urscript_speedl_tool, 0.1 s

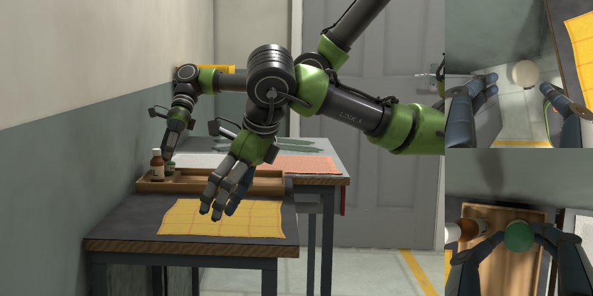R -160 292 1372, -34 94 -4, -9 1 100, 41, tips 0 -31 144, 12 25 146, -12 30 147. L -2 255 815, -44 89 -9, 35 27 90, 68, tips 0 43 145, 12 -42 146, -12 -42 146. Base. Camera 1154, 0 19 98, 100 1 0

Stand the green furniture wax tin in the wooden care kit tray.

speedl(in_tool([0.010, -0.006, 0.007, 0.00, 0.00, 0.00]), a=5) # right
rq_move(200) # right
set_thumb([0.000, 0.000, 0.000]) # right
set_index([0.000, 0.000, 0.000]) # right
set_middle([0.000, 0.000, 0.000]) # right
speedl(in_tool([0.000, 0.000, 0.000, 0.00, 0.00, 0.00]), a=5) # left
rq_move(117) # left
set_thumb([0.000, 0.000, 0.000]) # left
set_index([0.000, 0.000, 0.000]) # left
set_middle([0.000, 0.000, 0.000]) # left
set_base([0.000, 0.000, 0.00])
